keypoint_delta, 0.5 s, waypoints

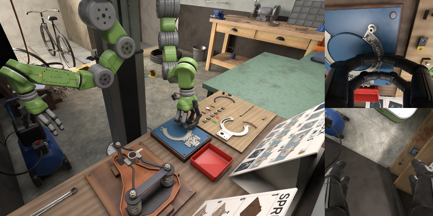R -502 520 584, 0 100 0, 96 0 -28, 126, tips 18 -74 147, 18 74 147, -18 74 147, -18 -74 147. L 122 526 602, 11 97 -20, 77 4 63, 4, tips 18 11 130, 18 -9 130, -18 -6 130, -18 6 130. Base. Camera 1365, 1 58 82, 100 -1 0

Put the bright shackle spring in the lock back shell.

R500500500 L500501500503500503496499497t500502500i500499500m500499500r500501500 B500500500
